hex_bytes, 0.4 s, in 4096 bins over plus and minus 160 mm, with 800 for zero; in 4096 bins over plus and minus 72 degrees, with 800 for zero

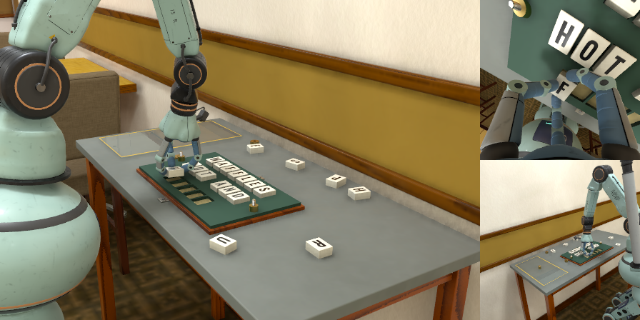R -159 456 1212, -20 97 14, 45 22 -86, 26, tips 0 -11 139, 24 5 144, -26 7 145. Base. Camera 498, 0 34 94, 100 0 0

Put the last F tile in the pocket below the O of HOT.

8217F284381680B7FAECC8007AE83E8EC8428D27168538D4800800800
